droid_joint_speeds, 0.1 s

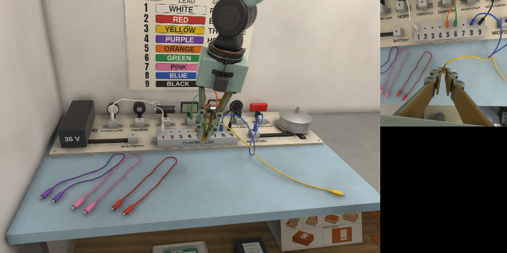R joints -49 43 107 -7 21 65, 571 590 1005, 13 9 -99, -18 -98 -11, 11. Torso joints 252. Base. Camera -120 771 1414, 86 -17 -49, -16 -99 6

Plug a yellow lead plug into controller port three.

[-0.06, 0.13, -0.32, -1.26, 0.17, 0.99, 0.97, 0.000, 0.000, 0.000, 0.00]
